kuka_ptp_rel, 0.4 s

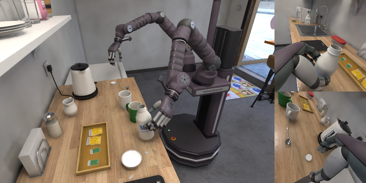R joints 3 35 29 81 -25 43 -17, 700 -75 168, 0 0 -100, 71 71 0, 68, tips 15 0 140, 24 83 141, 7 84 141, -9 32 70, -22 32 63. L joints -20 42 -70 108 -23 -24 102, 637 598 120, 74 -7 -67, -16 -99 -6, 50, tips 17 -10 140, 20 -76 141, 4 -75 141, -12 -69 136, -28 -69 121. Torso joints 525. Camera 776 1148 611, -16 -85 -51, -98 20 -3

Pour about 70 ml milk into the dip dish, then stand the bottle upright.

L: PTP_REL {A1 2.46, A2 1.20, A3 2.72, A4 1.09, A5 2.36, A6 -4.51, A7 -0.27}
L: GRIP(35.7)
